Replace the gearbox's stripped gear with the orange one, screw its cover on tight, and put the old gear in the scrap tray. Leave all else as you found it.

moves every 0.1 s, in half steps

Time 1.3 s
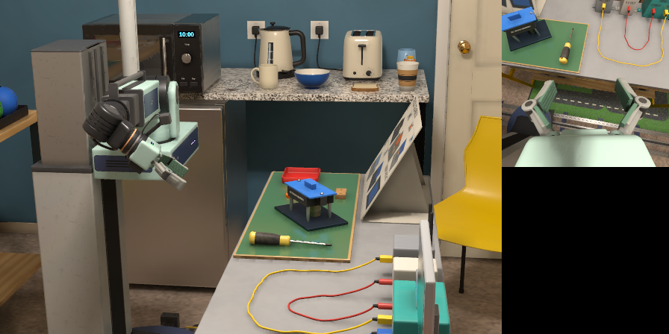C516 R458643709578562501502498400096e414610733

hold
B500498500
B500494500
B500489500
B500482500
B500476500
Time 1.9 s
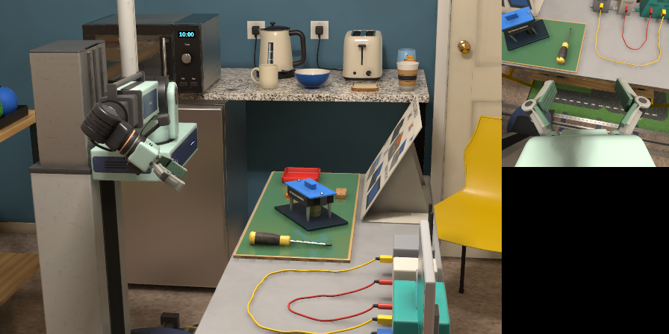C516 R457643705578562501502498400096e414610729

B500470500
B500464500
B500459499
B500454499
B500449499
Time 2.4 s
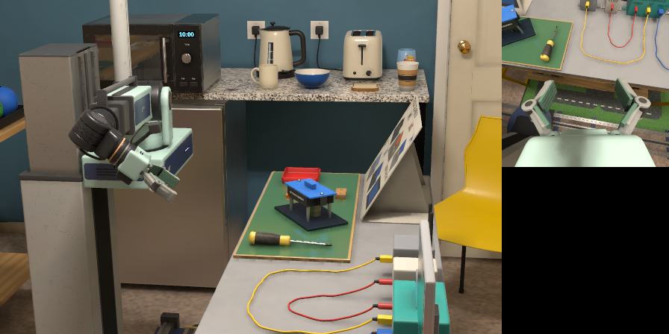C516 R453643686578562501502498400096e410610711

B500444500
B500440500
B500436500
B500433499
B500430499
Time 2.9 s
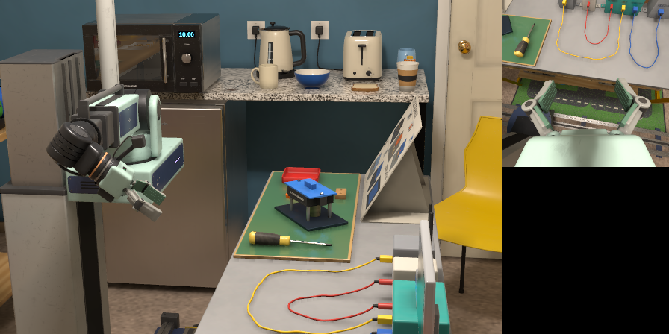C516 R448643656578562501502498400096e405610680

B501427499
B501425500
B500423500
B500422500
B500421499
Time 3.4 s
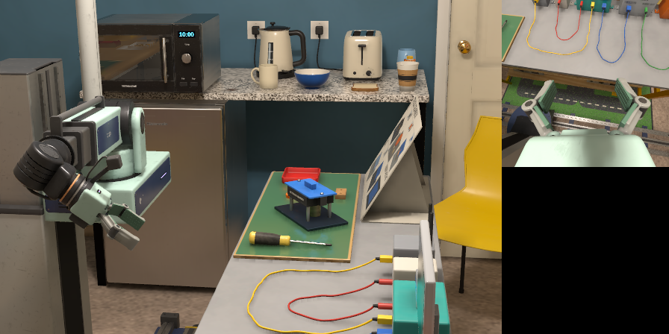C516 R441643618578562500502498400096e398610642

B500421499
B501421499
B501422499
B500423500
B500425500
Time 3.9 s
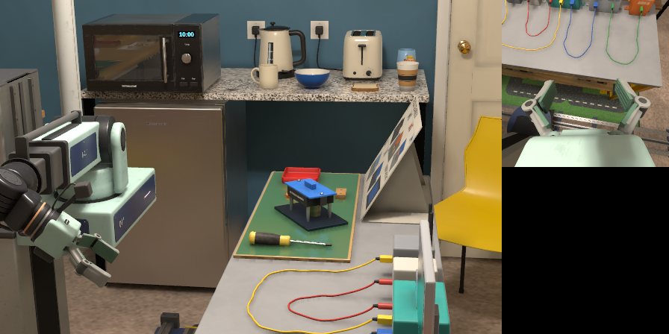C516 R434643578578562500502498400096e391610602

B501427500
B501430499
B500432499
B500436499
B501439500
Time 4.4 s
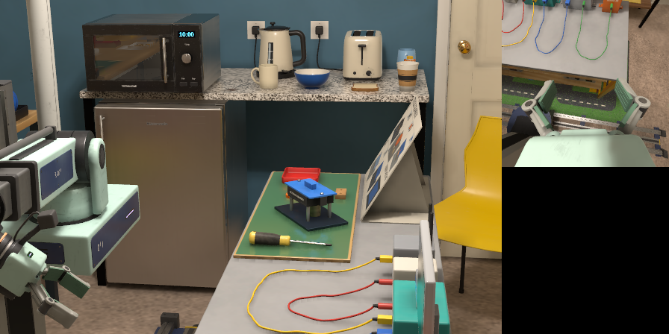C516 R428643543578562500502498400096e385610567

B501444500
B500448500
B500453499
B501458499
B501464500
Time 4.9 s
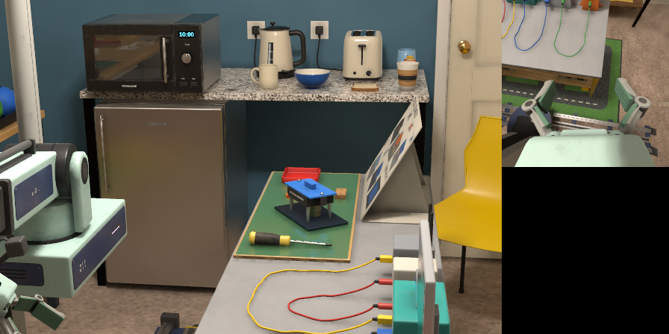C516 R424643517578562500501498400096e381610542

B500470500
B500475500
B500481500
B500487500
B500494500
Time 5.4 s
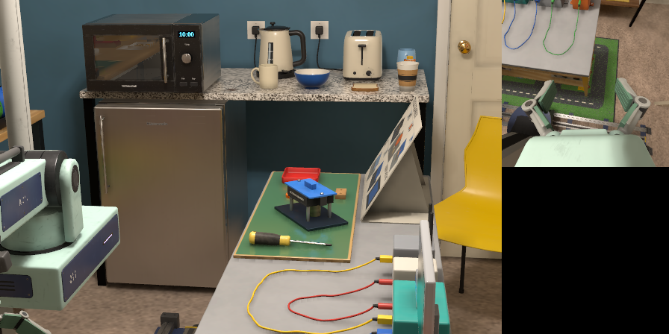C516 R422643505578562500501498400096e379610530

hold
hold
hold
hold
R517504505497494503500
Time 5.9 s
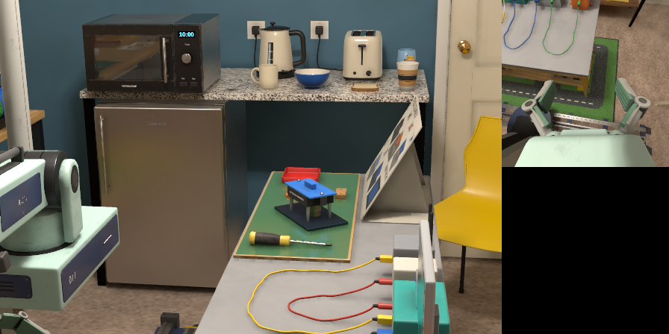C516 R422643505578562500501498400096e379610530

R537508513493488507500
R572516526488476513500
R599522538482466516500
R622526551478456521500
R635530561474450522500
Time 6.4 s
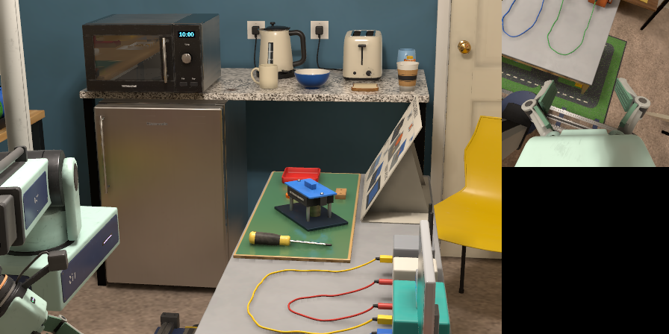C516 R437646510572569507519490402096e394609531

R638530572470446524500
R637530579468444522500
R633530586468442522500
R629528591467440521500
R626528596467438521500
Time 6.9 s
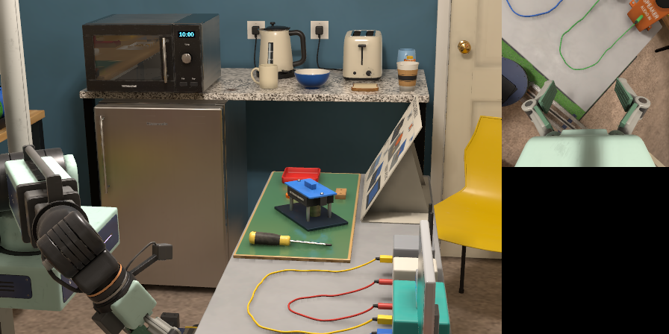C516 R468653529552584516562476426096e425608541

R621526602465436520500
R615526608467432518500
R610524614465430517500
R606522618464428515500
R600522624462428517500
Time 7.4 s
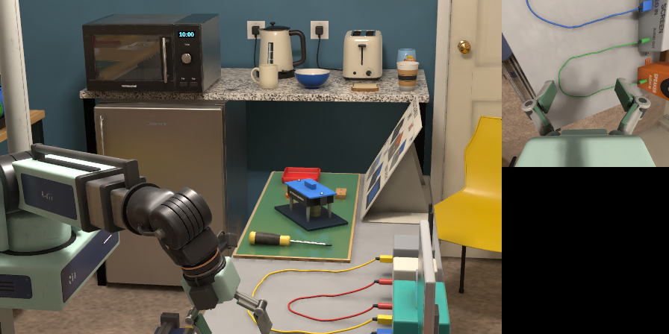C516 R491658552532594514592473472096e454608560

R595520627461426515500
R591518631461424515500
R584516636459422514500
R578512639459420514497
R571510643459418514500
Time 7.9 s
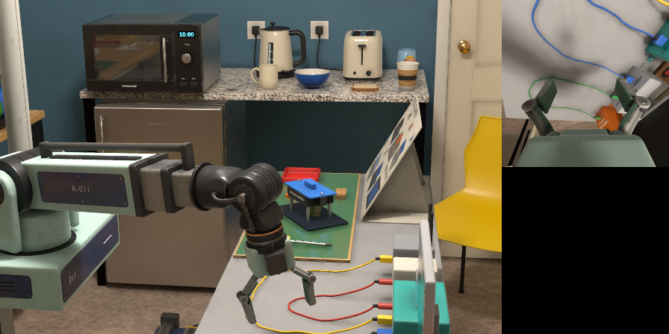C516 R509662579517599499594485532096e477609589

R566508646458416513496
R559506648458414513500
R553504651455414513500
R547502651455414513500
R542500654454412514497
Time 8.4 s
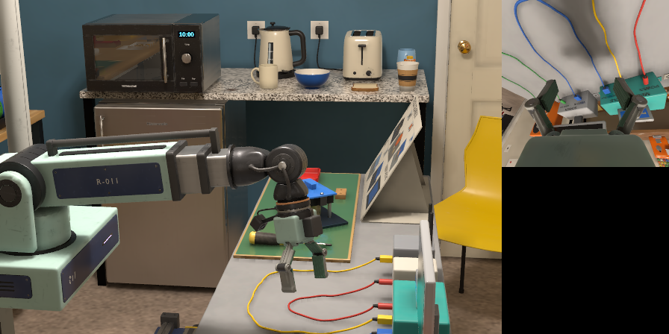C516 R521663610514596476557512581090e488611624

R535496656452412513500
R529494659452412513500
R521492659451412512500
R515490659448412512497
R508488661445412512500
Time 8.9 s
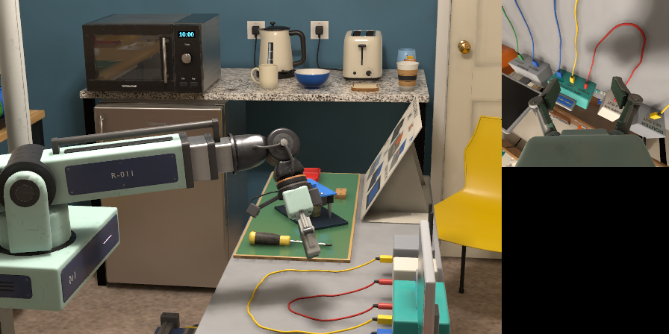C516 R526662643528585455497547588086e487614661

R501488663444414510500
R494488662442416512497
R487486660441416510495
R480488659437418509500
R474488659432418508496
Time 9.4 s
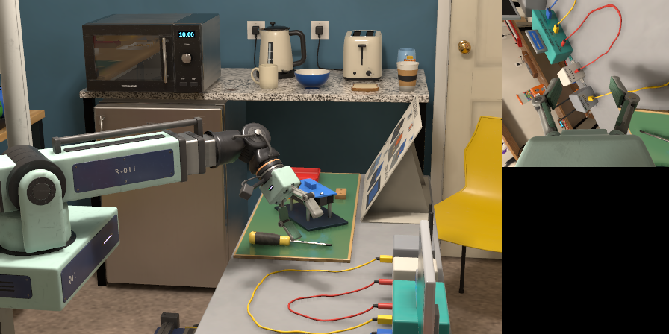C516 R524659677553566446450575543078e474620692

R467490658430420508500
R458494656427422505497
R453498650424424505500
R447504645421428503495
R444512636417432501500
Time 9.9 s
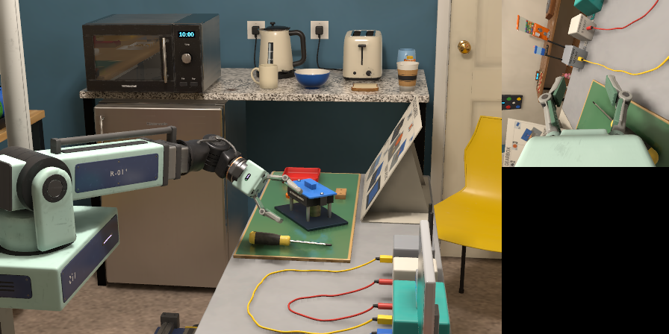C516 R515658708579540454443576468068e455631715

R441522628414434499494
R437538617408436499500
R438554601402440499493
R443576578398448498500
R454590552401456498497
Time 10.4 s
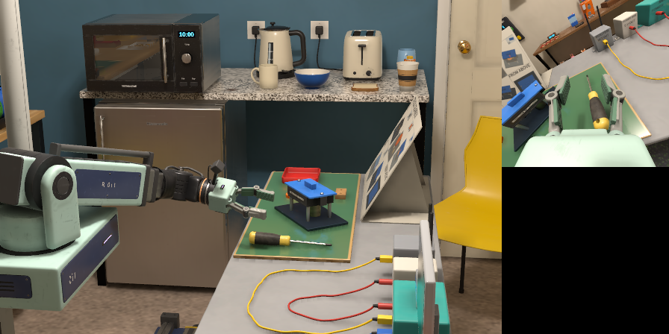C516 R504666729595515472468538413055e437650725

R470584526421468497500
R483566509443480499500
R493538499469490501500
hold
R499506499
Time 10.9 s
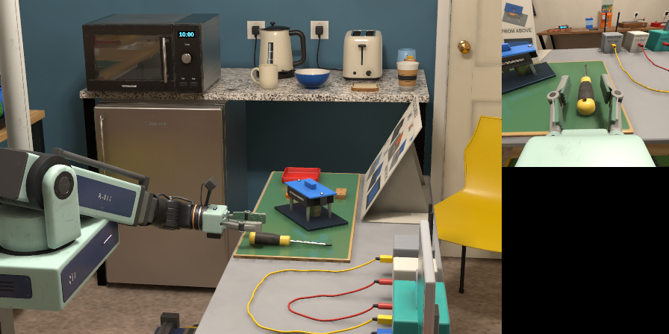C516 R499678732598505483483499401051e432665723

hold
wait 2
R500504500
R500518500e500518500
R500534500e500534500
R501542501e500544500
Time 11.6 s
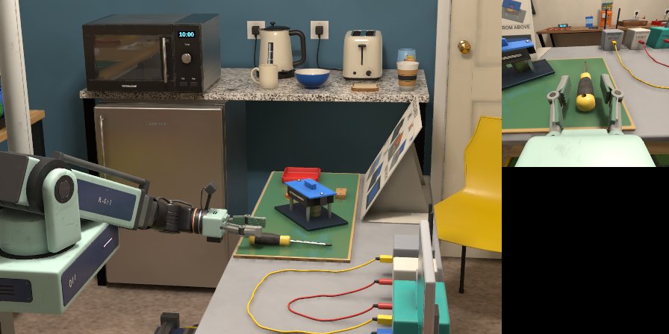C516 R499682732598506483483500401052e432667723

R501536501e500538500
hold
hold
hold
R506506497
R511512497501500501500
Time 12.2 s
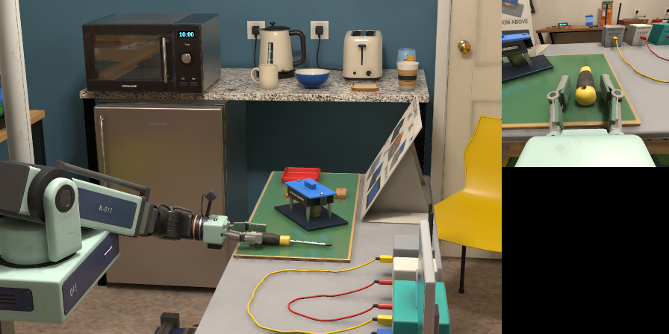C516 R500686732598505483483500401052e432672723

R515518495
R515518495
hold
hold
hold
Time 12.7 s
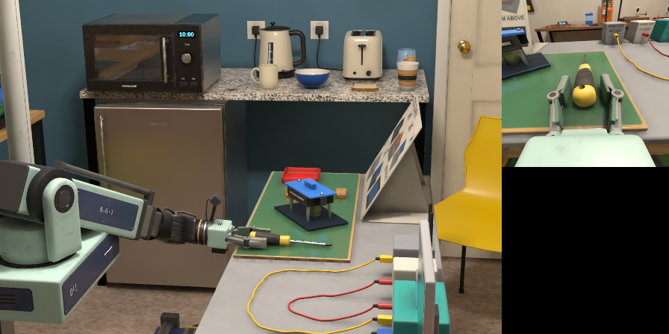C516 R502688732598506483483500401052e435674722

R500500500500500500460
R500500500500500500460
R500500500500500500460
hold
R500500500500500500461
hold
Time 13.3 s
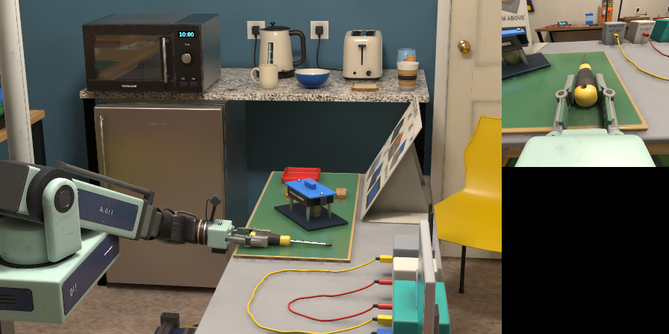C516 R502688732598506483483500401032e435674722

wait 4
R501482501509500503500
R501460501523502505500
R504428507560506509500
R505406513597514514500
R511394521624524517500
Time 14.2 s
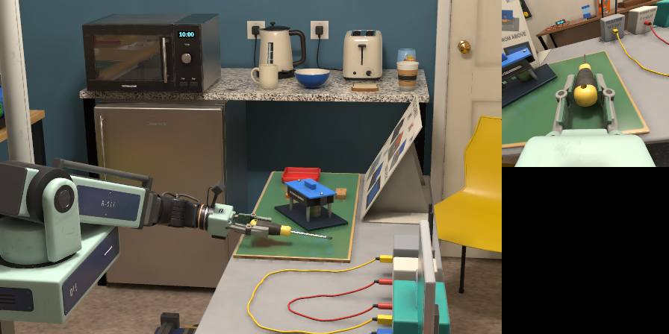C516 R503679733597516483479526406032e435662723

R514390526635532520500
R518394531635542520500
R521396533635550520500
R527402536631560521500
R529406536627568523500
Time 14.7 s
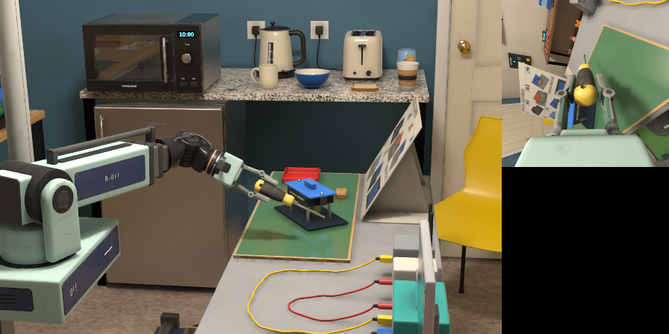C516 R506657739587547485451584476032e443630727

R535410536622576524500
R537414537617584524500
R542418537610592526500
R545424540604598529500
R548428539597606531500
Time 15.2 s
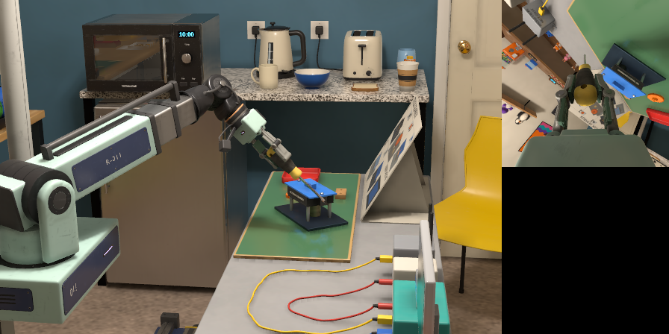C516 R514640746567574489454553572032e461603734

R551434539592612531500
R552438541582618533500
R555444541575622534500
R557450542565628536500
R559454542556632536500
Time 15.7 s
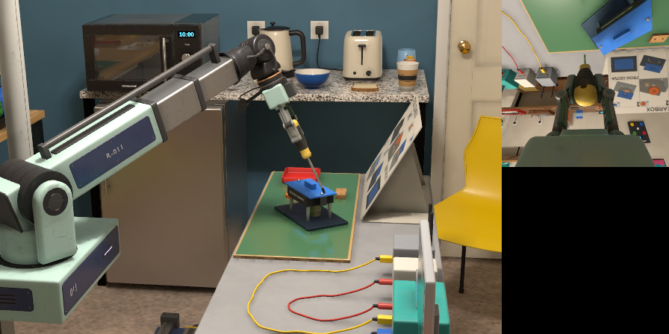C516 R525627755538592494527495596032e486582742

R561464543547634538500
R564472543540636540500
R561488538530630539500
R556504531521618536500
R540518518512586528500
